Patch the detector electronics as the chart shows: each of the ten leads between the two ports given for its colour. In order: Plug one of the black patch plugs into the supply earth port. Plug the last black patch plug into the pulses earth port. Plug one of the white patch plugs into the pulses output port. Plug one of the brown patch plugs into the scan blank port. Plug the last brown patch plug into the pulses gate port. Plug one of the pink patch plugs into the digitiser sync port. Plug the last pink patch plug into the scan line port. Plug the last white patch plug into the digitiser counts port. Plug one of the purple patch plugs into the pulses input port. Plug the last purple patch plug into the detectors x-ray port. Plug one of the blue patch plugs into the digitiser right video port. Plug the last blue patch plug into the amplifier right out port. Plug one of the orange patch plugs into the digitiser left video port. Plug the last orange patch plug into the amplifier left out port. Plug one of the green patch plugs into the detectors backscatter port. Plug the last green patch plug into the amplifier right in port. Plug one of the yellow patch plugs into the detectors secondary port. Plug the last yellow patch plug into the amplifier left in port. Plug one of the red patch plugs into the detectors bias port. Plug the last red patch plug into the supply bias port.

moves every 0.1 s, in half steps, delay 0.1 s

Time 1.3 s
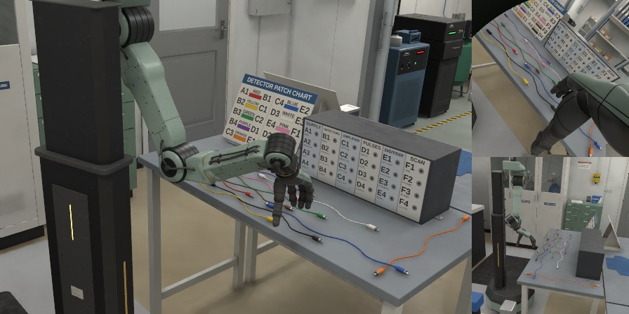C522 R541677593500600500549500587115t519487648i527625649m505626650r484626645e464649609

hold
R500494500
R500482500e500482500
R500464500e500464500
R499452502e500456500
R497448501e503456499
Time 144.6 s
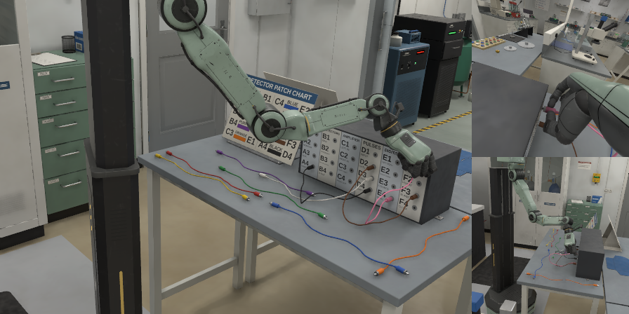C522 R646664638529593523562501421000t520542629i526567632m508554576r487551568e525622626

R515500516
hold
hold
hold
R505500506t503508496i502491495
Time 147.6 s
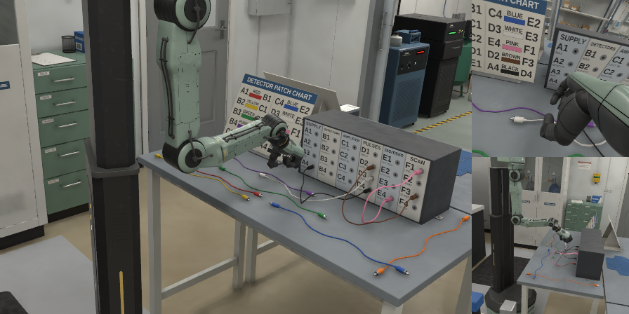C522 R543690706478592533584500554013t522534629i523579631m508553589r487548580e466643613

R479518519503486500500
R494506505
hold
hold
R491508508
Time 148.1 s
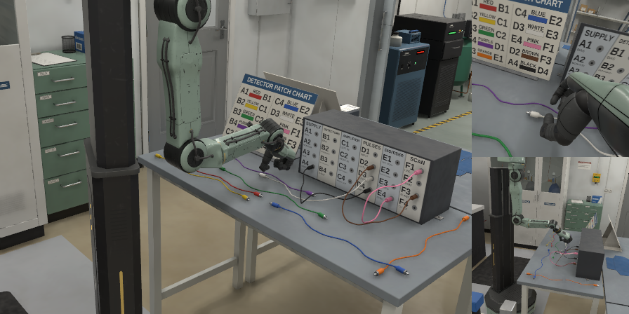C522 R537695711474591532577500564013t522534629i523579631m508553589r487548580e467643614

R482518519
R473528527499502501500
R471534528
R478536520
R487536512
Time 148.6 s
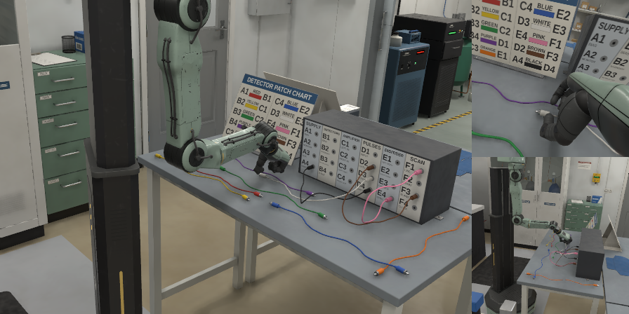C522 R532701716474591531578501563013t522534629i523579631m508553589r487548580e467643614

R494528505
R499518501
R500510500
hold
hold
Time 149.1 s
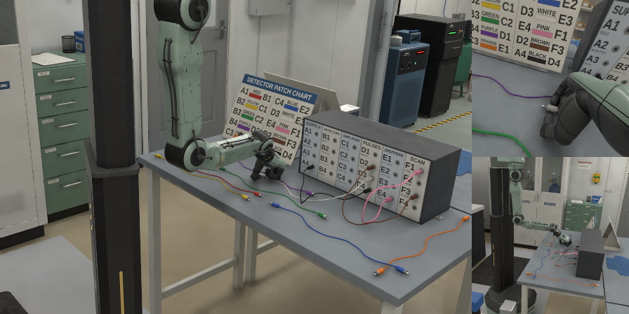C522 R530707718474591531578501563013t522534629i523579631m508553589r487548580e468643615

R500500500t500501500i500498500
Rt500504500i501495500
hold
Rt500504500i501495500
Ri500495500
Ri500495500
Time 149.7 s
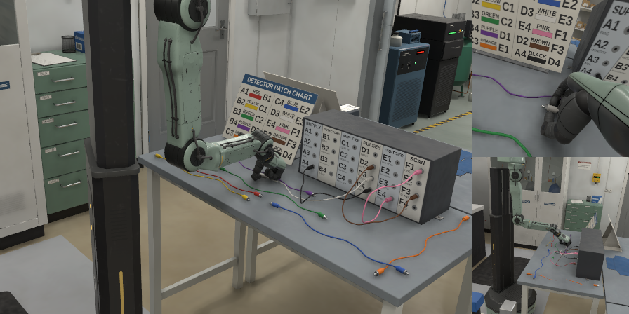C522 R530707718474591531578501563007t523537629i524574631m508553589r487548580e468643615

Rt499502500i500495500
Rt500502500i501495500
Rt500499500i500499500
Rt500502499i500497498m500500499r500500499
Rt501505497i501495496m500500496r500500496
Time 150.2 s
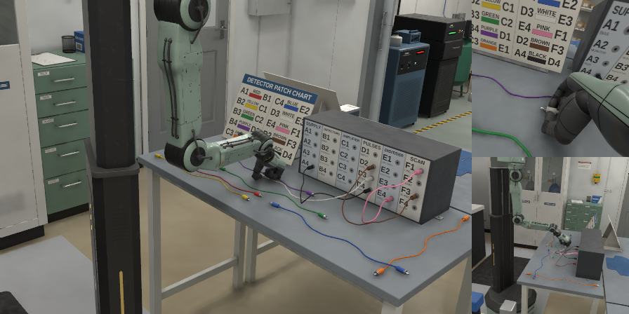C522 R530707718474591531578500563002t523539629i525568631m508553589r487548580e468643615

Rt501508497i502493496
Ri501494497m500500496r500500496
Rt500508497i501493497m500500496r500500497
Rt500505498i500495498m500500496r500500497
Rt500503499i500497499m500500496r500501497
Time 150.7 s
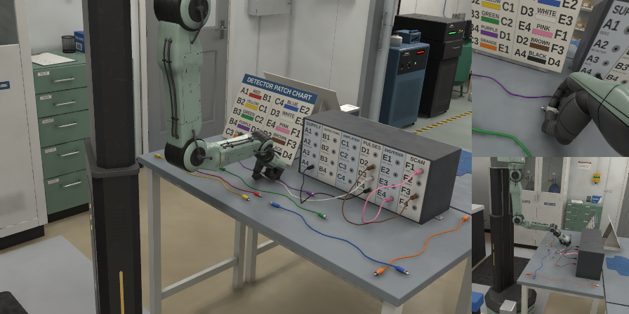C522 R530707718474591531578500563001t523540628i525567630m508553584r487548575e468643615

Rm500500496r500501497
R500498500r500501497
R500484500m500501498r500501498
R500464500501502501500
R499434496501504501500
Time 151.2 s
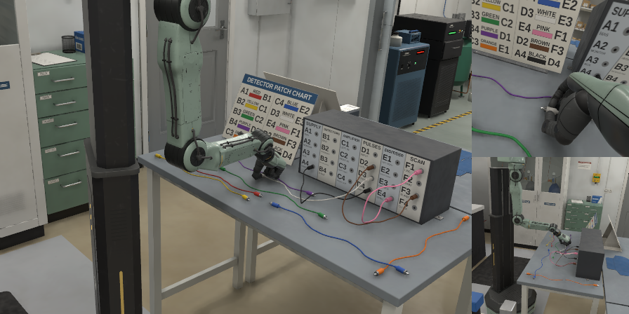C522 R530706718474591531578500563001t522540628i525567631m508553578r487550570e467643614

R499408490500506500500
R499390484499508499500t501504498r500501499
R500382476500512500500t501505498i501496498m500500499
R502382463499516501500t501506498i501495498r500501498
R506388449499520501500i501494497m500500498
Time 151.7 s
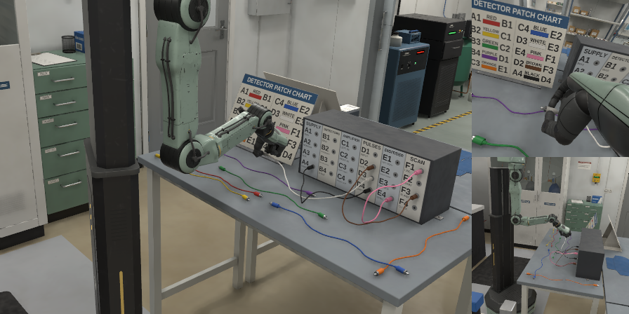C522 R530680715477591534582499557001t523540628i525567631m508554578r487551569e464643611

R511394437499526501500t500507497i501493497
R517404426499528501500t501508496i502492496
R526418418499532501500
R535430410497536500500t501509496i501492496
R547444405497538500500
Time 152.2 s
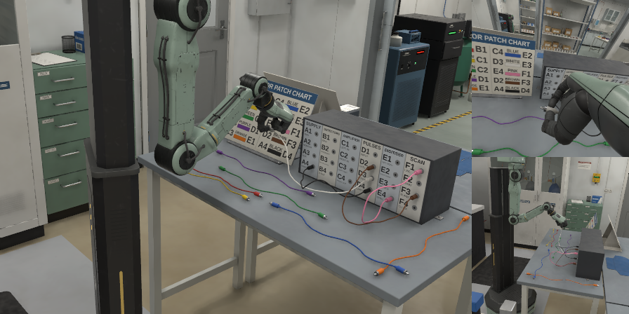C522 R536650694488591539595500530001t523540628i526567631m508554576r487551568e460643608

R557458404499540501500
R568474405497540500500
R578488410497542500500
R586500416497542500500
R592510423497542500500
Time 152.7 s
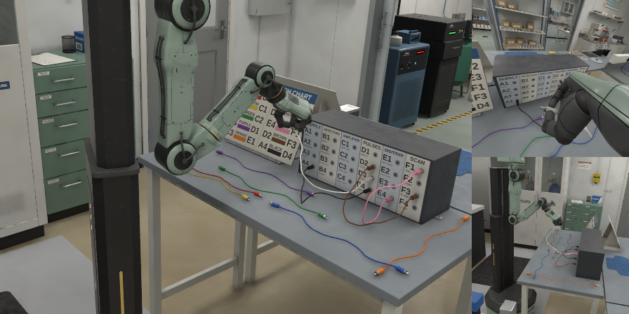C522 R554642668503591541600501492001t523541628i525567631m508554576r487551568e463643610

R597520432497542500500
R603528441496542498500
R605536449496540498500
R604544458497538500500
R607552467497538500500
